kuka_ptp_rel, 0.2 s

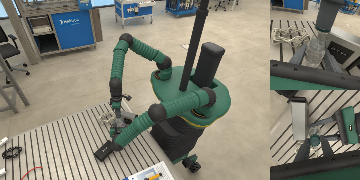R joints 34 54 66 107 -58 60 88, 474 -101 140, 0 0 -100, 51 86 0, 31. L joints -2 81 13 66 50 72 38, 473 -100 43, -38 -82 -42, -91 42 0, 51. Torso joints 730. Base. Camera 728 604 1009, -36 -66 -66, -88 47 1

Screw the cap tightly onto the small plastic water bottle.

R: PTP_REL {A1 -1.80, A2 -3.15, A3 -3.68, A4 0.13, A5 3.97, A6 -2.97, A7 21.03}
R: GRIP(0.0)
L: PTP_REL {A1 -0.02, A2 -0.06, A3 0.00, A4 0.02, A5 0.01, A6 0.01, A7 0.06}
L: GRIP(41.3)
